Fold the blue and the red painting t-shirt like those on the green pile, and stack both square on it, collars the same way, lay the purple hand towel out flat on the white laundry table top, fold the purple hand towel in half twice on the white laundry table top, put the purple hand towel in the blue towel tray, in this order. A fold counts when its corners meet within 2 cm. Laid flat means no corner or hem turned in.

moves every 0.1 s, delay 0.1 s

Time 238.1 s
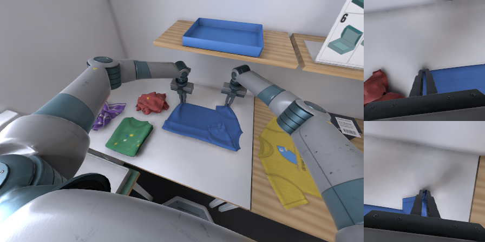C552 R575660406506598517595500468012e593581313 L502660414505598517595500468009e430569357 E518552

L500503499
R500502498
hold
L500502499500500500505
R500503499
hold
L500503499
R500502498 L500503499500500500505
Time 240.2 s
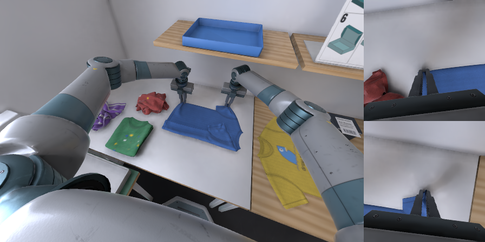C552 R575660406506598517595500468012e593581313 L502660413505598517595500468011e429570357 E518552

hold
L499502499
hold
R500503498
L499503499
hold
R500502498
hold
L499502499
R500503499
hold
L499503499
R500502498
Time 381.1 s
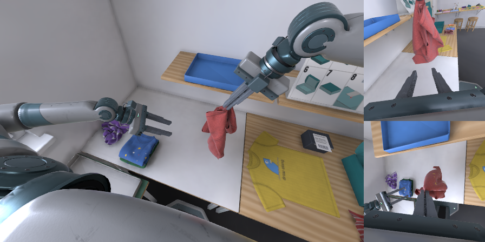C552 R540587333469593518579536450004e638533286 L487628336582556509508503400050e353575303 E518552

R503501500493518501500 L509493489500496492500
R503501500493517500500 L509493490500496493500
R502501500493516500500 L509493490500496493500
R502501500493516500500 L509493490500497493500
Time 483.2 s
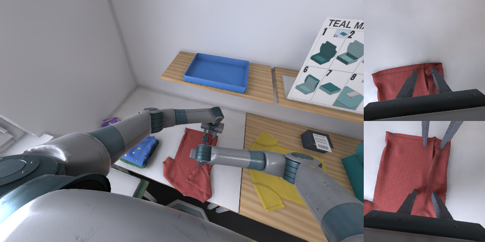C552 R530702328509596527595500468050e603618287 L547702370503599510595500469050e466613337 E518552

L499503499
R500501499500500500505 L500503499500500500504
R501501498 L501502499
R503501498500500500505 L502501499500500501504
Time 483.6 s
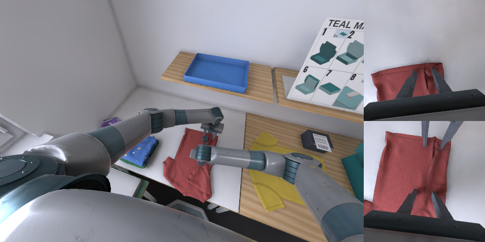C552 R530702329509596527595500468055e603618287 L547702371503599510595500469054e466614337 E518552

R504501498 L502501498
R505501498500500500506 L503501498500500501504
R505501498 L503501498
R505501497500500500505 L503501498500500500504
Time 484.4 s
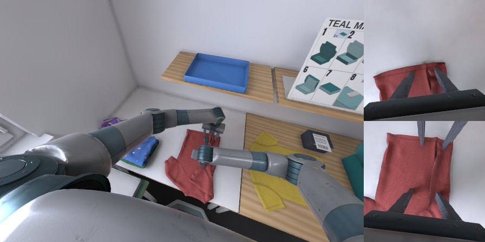C552 R533702328510596527595499468076e605618286 L549702370503599510595500469069e469614336 E518552

hold
hold
R501501499
hold
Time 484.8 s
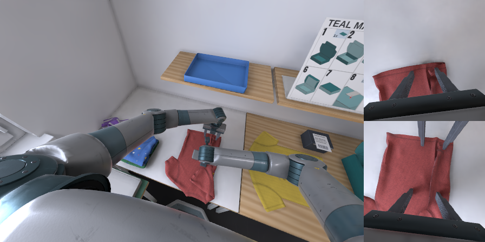C552 R534702327510596527595499468076e606618285 L550702370503599510595500469069e470614336 E518552

hold
R501502499 L499502499500500500500
R501504499500501499500 L499504499500500498500
R501504499500501498500 L499504499499500497500
hold
R500503499
hold
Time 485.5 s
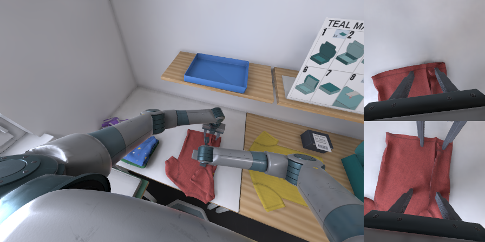C552 R534702328511596527595498468076e605618286 L550703370506599509595497469069e468614336 E518552

R501503498500500500504 L499503499500500500503
L500503499
R502503498500500500504 L500503499500500500504
L501503498
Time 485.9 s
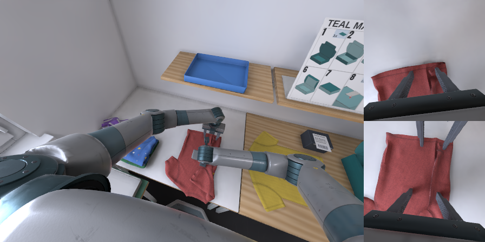C552 R534702328511596527595498468080e605618286 L550703370506599509595497469072e468614336 E518552

R503503498500500500504 L501503498500500500504
hold
R504503498500500500505 L501502498500500500504
hold
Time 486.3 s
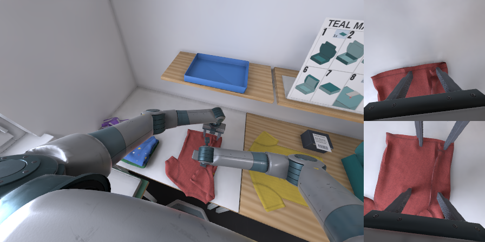C552 R534702328511595528595498468087e606618286 L550703370506599509595497469079e469614336 E518552

R504503498500500500504 L501503498500500500504
L502503498
R503503498
hold
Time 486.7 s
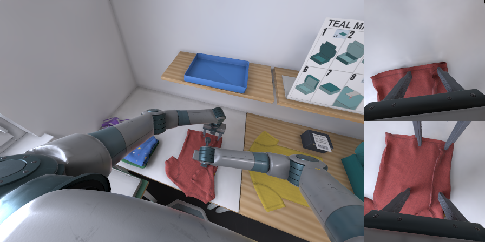C552 R535702327511595528595499468094e606618285 L551703370506599509595497469086e469614336 E518552

hold
hold
R502499498499501499490 L499498498500500499490
R501495498499501499490 L498493498500500499490
R501491498500500500490 L497488498500500499494
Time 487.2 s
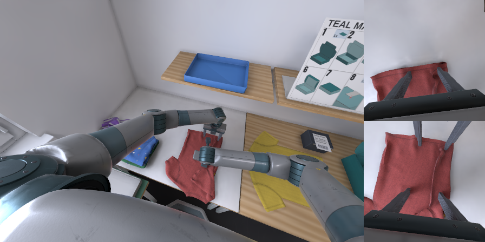C552 R535702327511595528595498468090e607618285 L551703369506599509595497469076e470614336 E518552

R499488498500500500490 L496485498
R499487498500499500490 L495484497
R498488498500499500492 L494485497
R498489498500497500500 L493486497501501499500
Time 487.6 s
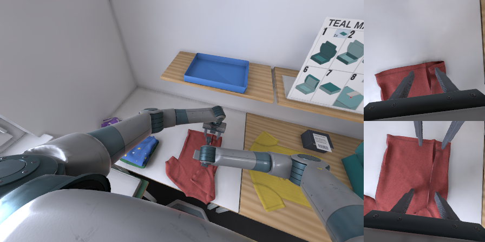C552 R535699326511596527595498468070e607617285 L550699368507599509595496469070e466613337 E518552

R497489498499496501496 L491487498501501498496
R496489497499495501500 L488487498501502497500
R495489497499494501496 L485486498
R494489496499493501500 L481484498500502497500
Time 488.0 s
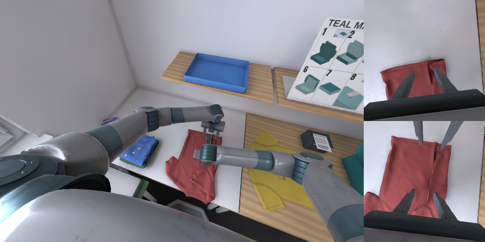C552 R534696326510596527596498472062e608615286 L547694368509599510594495467066e460613338 E518552

R493489497498492502495 L477483498500502497496
R491489497498491502500e503489508 L471483499501502496500
R489489497498490502494 L467484499501502496497
R487490496498490502500 L461484499501502496500e453493505
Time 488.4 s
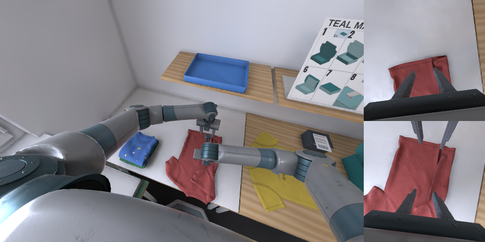C552 R532692325505596526598500480053e609613287 L540689368513599511593492465062e450612340 E518552

R486491496498489502493 L457484499501502496497
R485493496498489502500 L453484499501502496500
R483495496498488502500 L450484498501502495497
R482496497498487501500 L447485497501502495500
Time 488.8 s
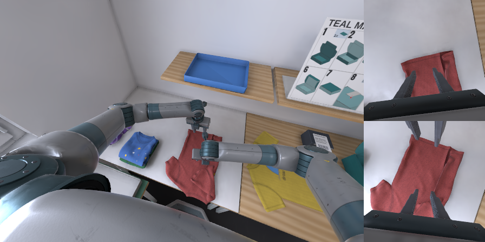C552 R528689324500597524600502493040e609610290 L527684367518598512592488463056e432610341 E518552

R482498498499487500495 L446486496501503495497
R481499499499486500500 L447487494501503495500
R480499499499486500500 L449488492501503495500
R478499500499486500500e485493514 L450490488500503496500e445483485
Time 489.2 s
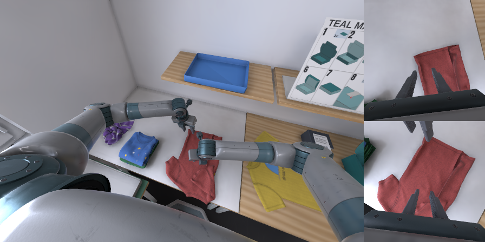C552 R522688323496597522600502508035e607609293 L509679367524596513590483460050e411607337 E518552

R476499500500486500495 L449491485499504498497
R475499501500485500500 L448491482499504499500
R474499502500485500500 L447492479499504499500
R473499502499486500500 L448492476499503499500
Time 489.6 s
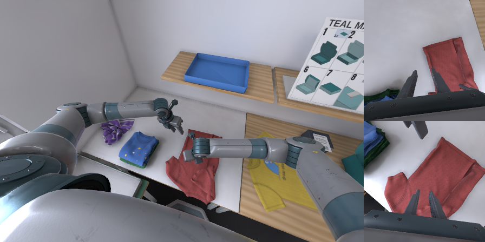C552 R514688324493598520597502525030e602607297 L492676362528595512588480456047e392601331 E518552

R473500502499486500496 L450493474499503500500
R474499503499487499500 L454494472499503500500
R475499503500487500500 L458495471499504500497
R475499504500488500500e477493513 L464496469499504499500
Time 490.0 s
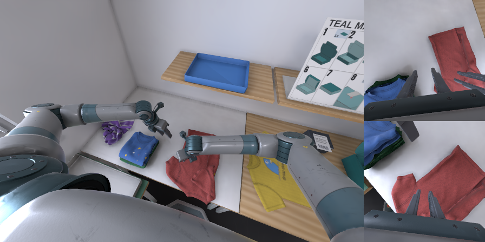C552 R506689325490598518592502540026e595605301 L475674354529595510586479453047e376594322 E518552

R475500504500488500497 L470497469
R475502505499489499500 L476498468499503500500
R474505505499489498500 L482499468499503500500
R475508505499490498500 L485500469499503500500
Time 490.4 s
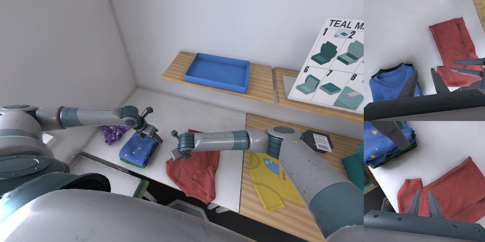C552 R497689327488598516585502553023e587604305 L464673345530595509584478450044e365587314 E518552

R476511505499491498500 L488501470500503500500
R479513504499492498500 L489502471500503501500
R483513503499493499500 L490503472500503501500
R488513502499494499500 L491503474499503501500
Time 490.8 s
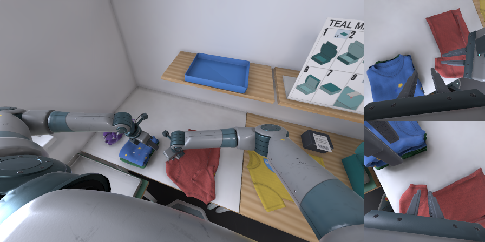C552 R489692329490599513579500562023e577604308 L460673335530595507582478447044e361584309 E518552

R493512501499496499500 L492503476
R496512500 L493503478500502500500
R498512500 L494503480500502500500
R499512499 L494503481
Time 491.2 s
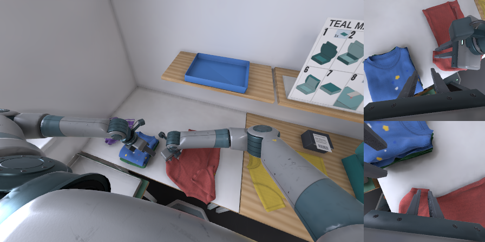C552 R485697330490599511575500566023e572606307 L456675327530595506581478445044e358583306 E518552

R499512500e494504498 L494503482500502501500
R499512499 L495503483
R499511499 L496503484
R500507499500500500497 L497501489500501500500
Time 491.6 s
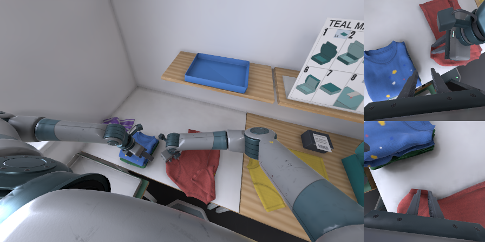C552 R485702330490599511575500566023e570607307 L454676321530595505580478444044e356582303 E518552

R500503499500500500496 L499500494
hold
R502502499501500500503
hold
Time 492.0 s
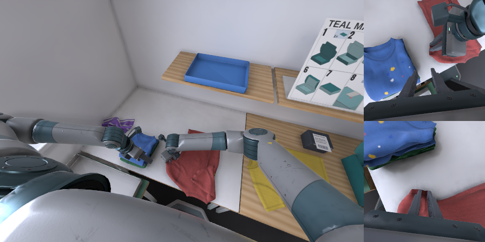C552 R484703330490599511575500566019e570608307 L454677319530595505579478443044e356582303 E518552

R501502499
R501502499500500500500
hold
hold
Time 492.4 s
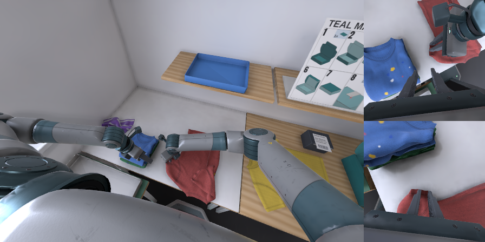C552 R484703330490599511575500566022e570608306 L454677319530595505579478443044e356582303 E518552

hold
hold
hold
L501499498
hold
hold
L501499499
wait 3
L501499499
hold
hold
R501501499500500500495
hold
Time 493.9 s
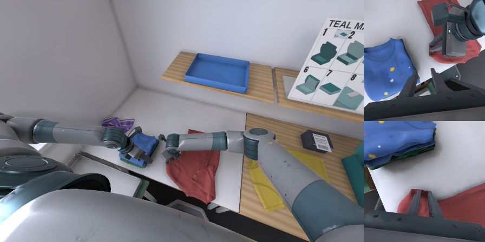C552 R484703330490599511575500566022e570608306 L454677319530595505579478443044e356582303 E518552

hold
R502502499501500500497
hold
hold
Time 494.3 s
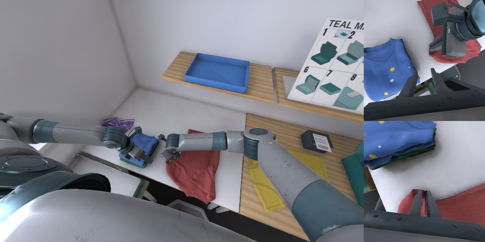C552 R484703330490599511575501566015e570608306 L454677319530595505579478443044e356582303 E518552

R502501499500500500497
hold
R502502500500500499497
hold
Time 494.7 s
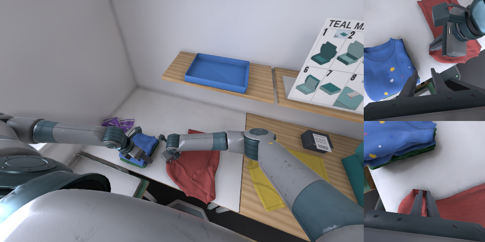C552 R484703330489599511575501567012e570608306 L454677319530595505579478443044e356582303 E518552

R501502499500500499497
hold
R501501499
hold
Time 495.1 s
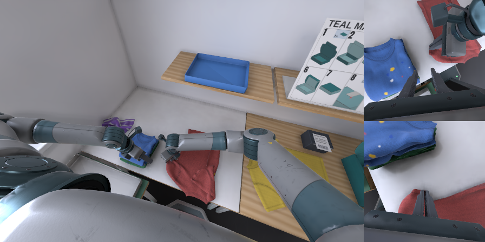C552 R484703330490599510575500567005e570608306 L454677319530595505579478443044e356582303 E518552

hold
R501502499
hold
hold
hold
hold
R501501499
hold
hold
R501502499
hold
hold
hold
R501501499
hold
hold
R502502499
hold
hold
R501501499
hold
R501502499
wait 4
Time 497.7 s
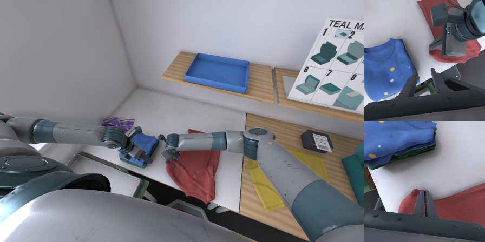C552 R484703330490599510575500567005e570608306 L454677319530595505579478443044e356582303 E518552

hold
R501501499
hold
hold
hold
R501502499
hold
hold
hold
hold
R502501499
hold
hold
R501502499
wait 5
R501501499
hold
hold
hold
R501502499
hold
hold
R501495499501500501500
R502491499502501502500
R503485499503501502500
R504481498504500503500
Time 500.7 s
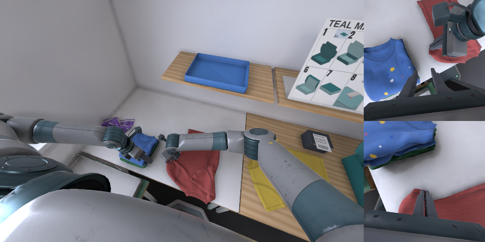C552 R485702330490599511575500566004e571608306 L454677319530595505579478443044e356582303 E518552

R506477497505500504500
R508475496506500505500
R511473495507500506500
R515472494508500507500
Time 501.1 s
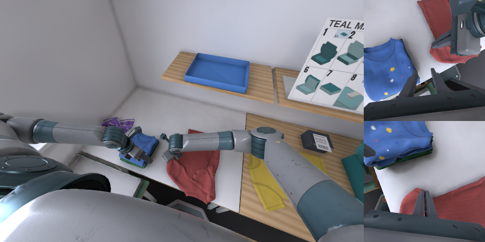C552 R486695329486598517575500566004e577606306 L454677319530595505579478443044e356582303 E518552

R517473493507500507500e535491496
R518475493506500506500
R517479493
R515483494
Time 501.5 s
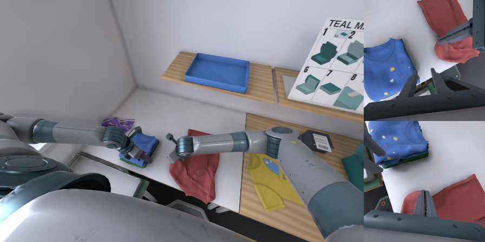C552 R491686328478594525575500566004e588604305 L454677319530595505579478443044e356582303 E518552

R512486495
R510490496
hold
R503497498
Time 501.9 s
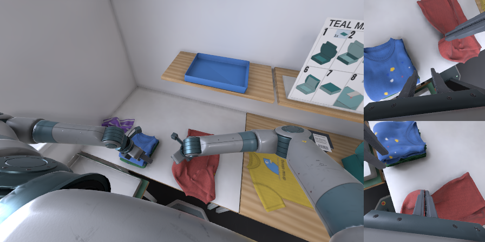C552 R495681326477594526575500566004e594601304 L454676319530595505579478443044e356582303 E518552

hold
hold
hold
R501499499
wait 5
R501498498502499502500 L502499499500499500516
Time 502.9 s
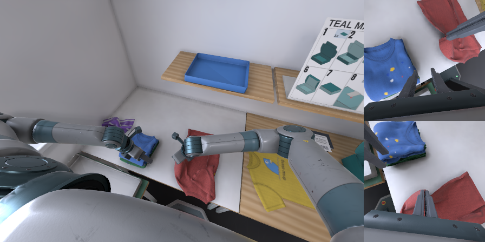C552 R496681326477594526575500566004e595601304 L454676319530595505579478443044e356582303 E518552

R502497498504498503500 L504498499499499500500
R504495497506497506500 L506497500498498500500
R505494497508496508500 L508496500498497500500
R507493497511495510500 L510496500498496499500
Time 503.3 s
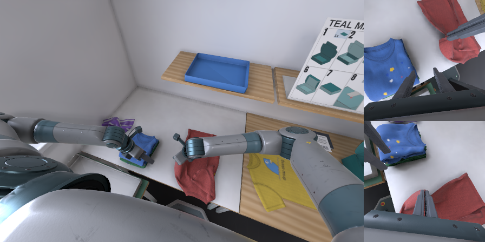C552 R497680326474592528574500568004e598601303 L455676319530595504580478444060e356582303 E518552

R508492496513494512500 L512495500497495499500
R510492496515493515500 L514494501497495499500
R511493495515492516500 L515494501496494499500
R513494495515492517500e545514454 L516494501496494499500
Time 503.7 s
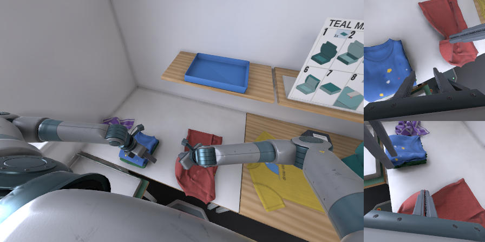C552 R499678325460583538569500572004e609605294 L458675319531595503582475449060e358585305 E518552

R513495494514492516500e541513454 L514494502496494499500
R512496495513493514500e534512457 L513495501497495499500
R511496495511494512500e527511461 L510496501498496499500
R509496497508496510500e520508468 L508497500498497500500
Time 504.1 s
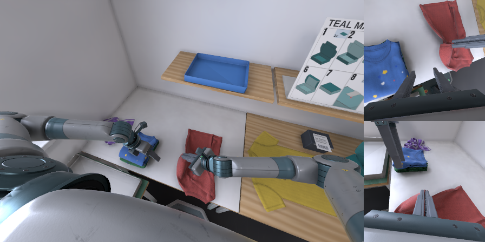C552 R503676324442568546562500578004e622610279 L463673320532595500585472456060e360587307 E518552

R507497497506497508500e514507475 L506497500
R505498498 L504498499499499500500
hold
L501499499
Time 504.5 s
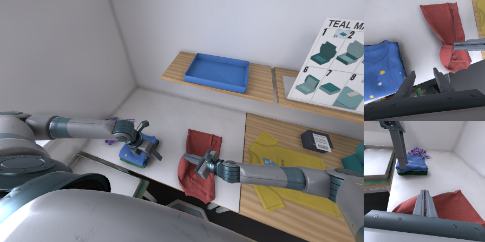C552 R505676323434558548559500581004e628613271 L465673321532595499586471459060e362589309 E518552

R500499499
hold
hold
R500499499 L500499499501502500490
R499499499 L500499499502504500500
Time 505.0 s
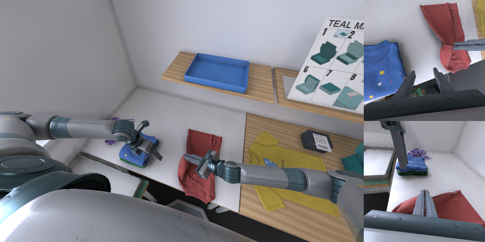C552 R505676323434558548559500581004e628613270 L465673321532595499586471459060e362589309 E518552

L500500499502505501500
R498499499 L500500499502506501500
R498499499 L500500499503508501500
R498499499 L500500499503509501500
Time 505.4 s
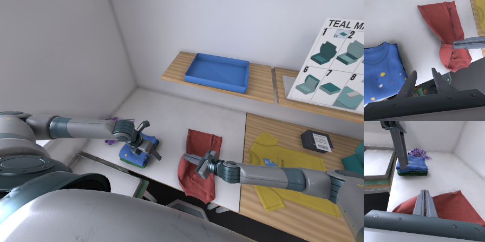C552 R505676323434558548559500581004e628613270 L465673321532595500584472454050e362589309 E518552

R498499499500500499500 L500500499503510501500
R497499500 L500500500504511502500
R496499500499500499500 L499501500504512502500
R496499500 L500501500505514502500
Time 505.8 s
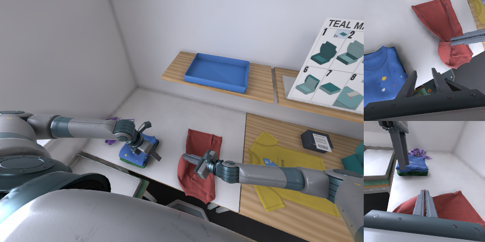C552 R504675323434558548559499581004e627613271 L465673321530595499579475444050e362589310 E518552

R496499500499500499500 L500501500505515502500
R495499499 L500501500506517502500
R495499500 L500502499506518502500
R495500500499500499500 L500502499507520503500
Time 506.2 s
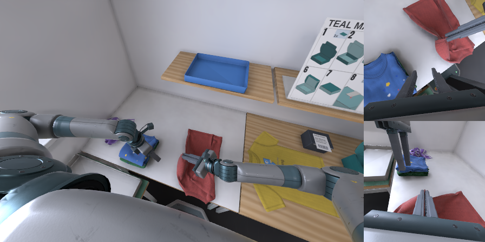C552 R502675324435559548559500581004e626613273 L464674321528596500568480430050e364589311 E518552

R494500500 L500503500507521503500
R494499500499500499500 L500503500508522503500
R493500500499500499500 L500503500508523503500
R494500500 L500503499508523503500
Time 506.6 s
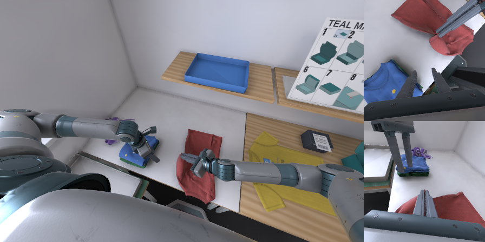C552 R500676324436560547559500581004e624613275 L464675322525597501550488414050e365590313 E518552

R494500500499500498500 L500503499508523503500
R494500500 L500504499507524503497
R493500500499500498500 L501504499506524504500
R494501499 L501505499506523504500e509500511
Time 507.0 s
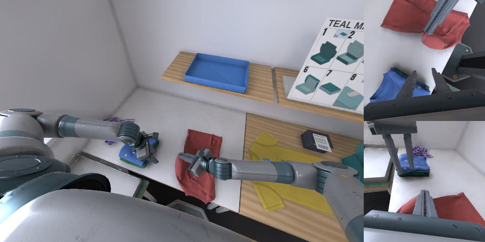C552 R498676325437562546559500581004e621613278 L464676322523597504525498403047e366591314 E518552

R494501500499500498500 L502505499505522504500e510501511
R495501500 L502505499505521504497
R495501500499500499500 L502504498505520504500
R495502500499500499500 L503504498505519504500
